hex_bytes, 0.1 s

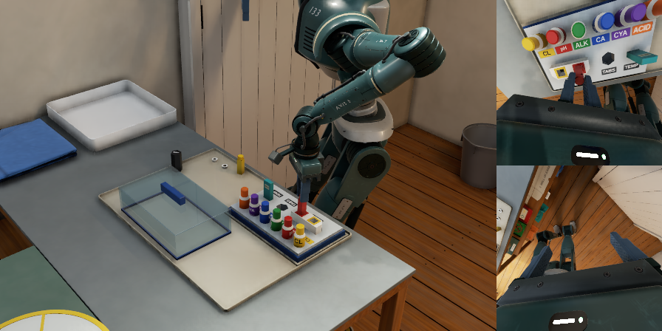R -7 635 2005, 0 100 0, -3 0 100, 110. L 142 874 1272, 0 100 0, -24 -1 97, 16. Base. Camera 985, 0 53 85, 100 0 0

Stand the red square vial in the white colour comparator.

800800800800800800000800803856800800800FF6800800800
